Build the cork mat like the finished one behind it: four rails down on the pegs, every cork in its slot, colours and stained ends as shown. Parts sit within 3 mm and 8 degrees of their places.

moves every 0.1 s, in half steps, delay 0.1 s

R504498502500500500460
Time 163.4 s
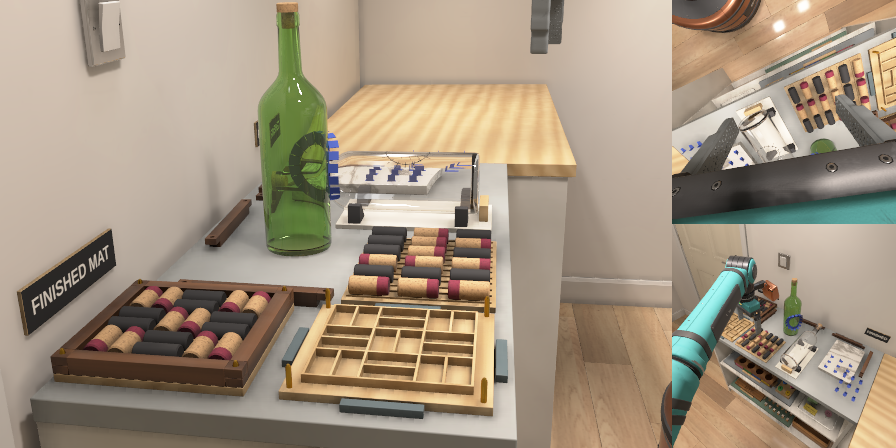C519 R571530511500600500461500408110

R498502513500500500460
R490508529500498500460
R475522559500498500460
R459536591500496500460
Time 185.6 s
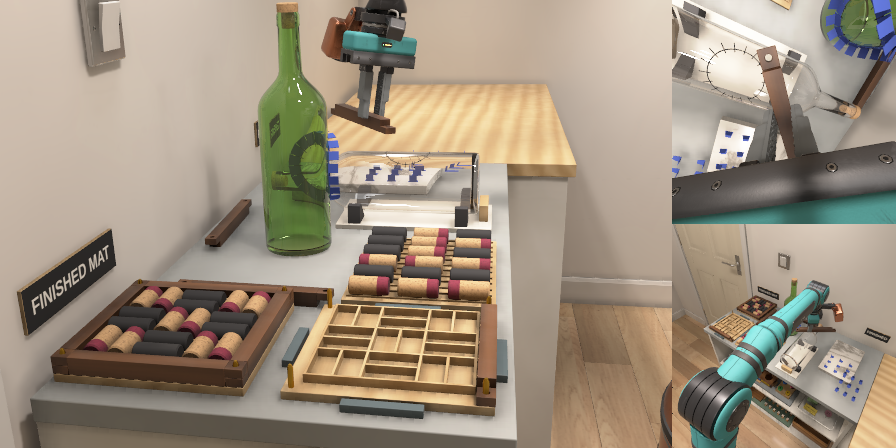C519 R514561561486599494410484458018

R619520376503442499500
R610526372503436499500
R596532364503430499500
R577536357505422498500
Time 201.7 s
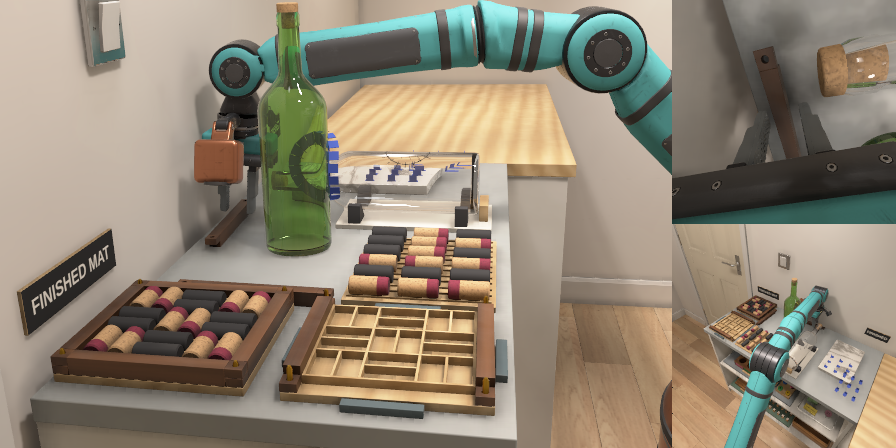C519 R458599558492600501598509485034

hold
hold
hold
R504496502500500500466
hold
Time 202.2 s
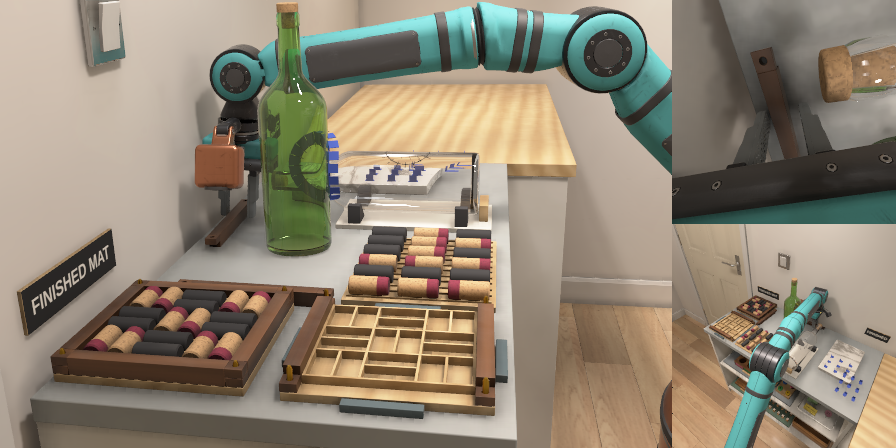C519 R458600558491600501598509485034

hold
hold
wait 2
R503492499
R503482499
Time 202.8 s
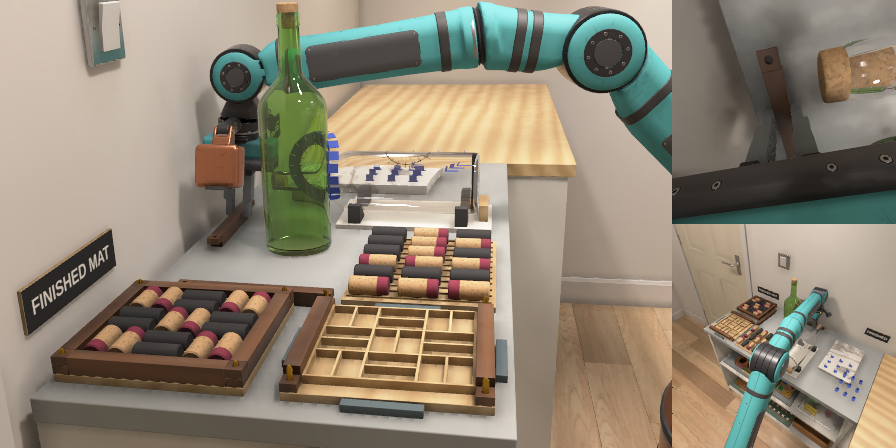C519 R458600558492600501598508485017

R502462501
R502440501
R501416503498500504500
R497392501496502507500
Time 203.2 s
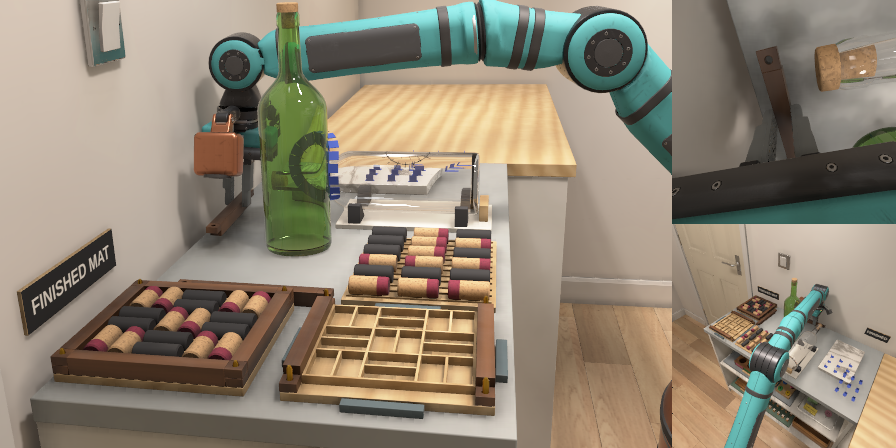C519 R458594558492600501598509485017

R495368502493504510500
R489346504490508515500
R489334504488510521500
R488326501488510525500
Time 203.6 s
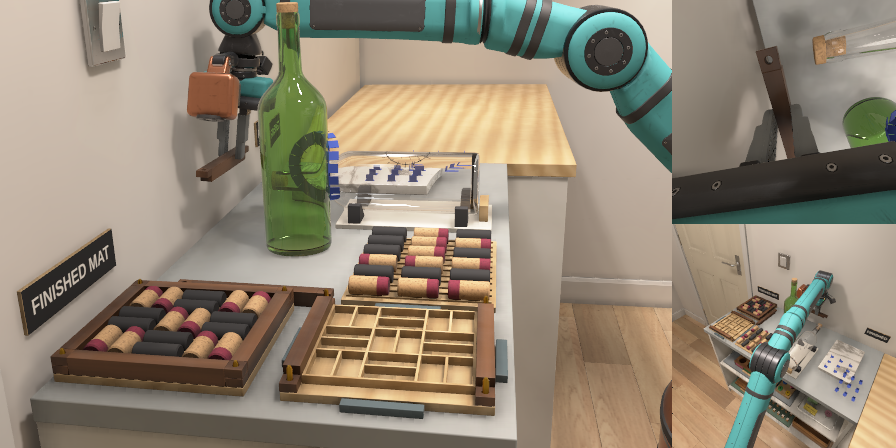C519 R457575558487599498598513482017

R494324495487510527500
R496322485486512529500
R504328473486514529500
R511334454486514529500
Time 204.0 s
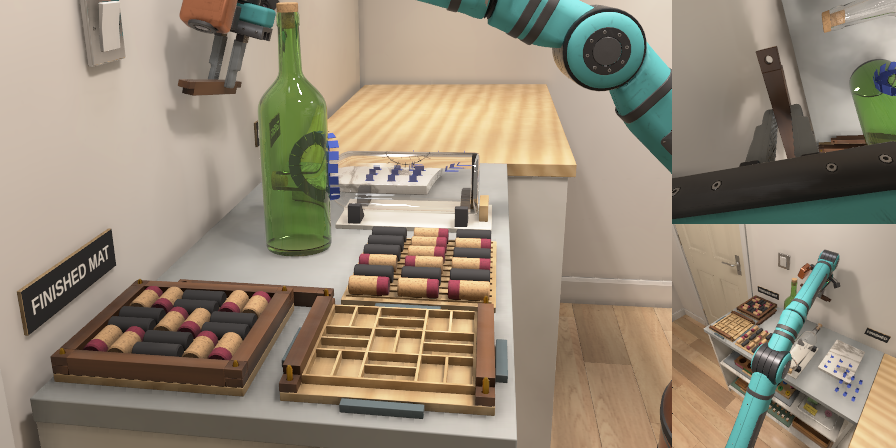C519 R455542557470595491593527474017

R518350431489514528500
R525370405490516524500
R524400378493516519500
R522436357494518513500
